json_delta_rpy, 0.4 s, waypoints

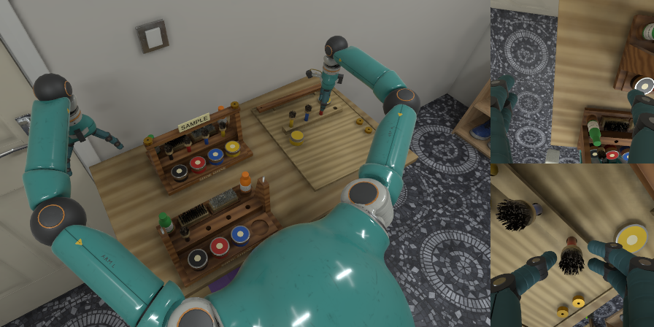R 535 -563 87, 0 -1 -100, 65 -76 0, 36, tips 0 -27 146, 12 26 147, -12 26 146. L 645 238 225, 0 0 -100, 0 -100 0, 126, tips 0 75 145, 12 -74 147, -12 -74 147. Base. Camera -68 218 924, 51 -35 -79, -58 -82 -1

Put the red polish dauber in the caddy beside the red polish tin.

{"right": {"position": {"x": 0.0, "y": 0.0, "z": -2.0}, "grip": 0.18, "thumb": {"thumb_x": 0.0, "thumb_y": 7.1, "thumb_z": 0.0}, "index": {"index_x": 0.0, "index_y": -6.9, "index_z": 0.0}, "middle": {"middle_x": 0.0, "middle_y": -6.5, "middle_z": 0.0}}}
